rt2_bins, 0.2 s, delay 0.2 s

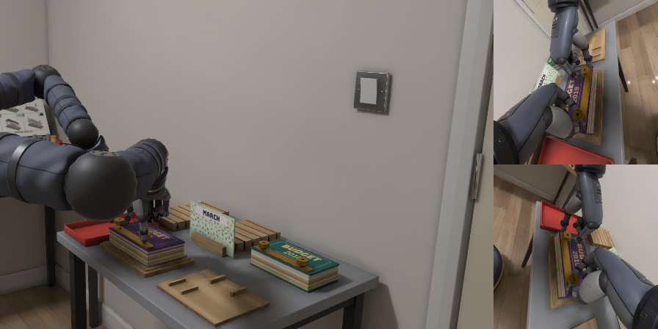R 470 -114 83, 0 0 -100, 38 93 0, 10, tips 15 29 124, 15 65 125, 7 43 70, -10 41 63, -22 40 57. L 450 5 83, 0 0 -100, -69 72 0, 10, tips 15 -30 124, 15 -65 125, 7 -45 65, -10 -43 58, -21 -41 53. Base. Camera 104 -1150 482, 50 84 -21, 86 -51 4

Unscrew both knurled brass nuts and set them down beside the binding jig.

0 142 127 130 128 129 141 255 128 127 128 127 128 129 128 128 127 128 128 127 128 128 127 142 127 131 130 129 115 255 128 128 128 128 128 128 128 128 127 128 128 127 128 128 128 128 128 128
